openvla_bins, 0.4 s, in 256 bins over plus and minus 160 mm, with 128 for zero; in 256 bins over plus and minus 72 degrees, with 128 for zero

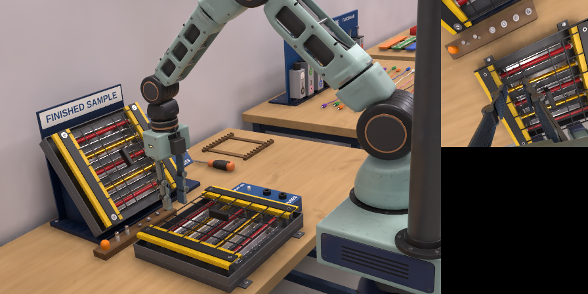R -113 126 1326, 9 93 35, 72 -30 63, 34. Base. Camera 714, -8 -93 -36

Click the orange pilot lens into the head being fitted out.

60 145 126 129 143 133 62 128 128 128
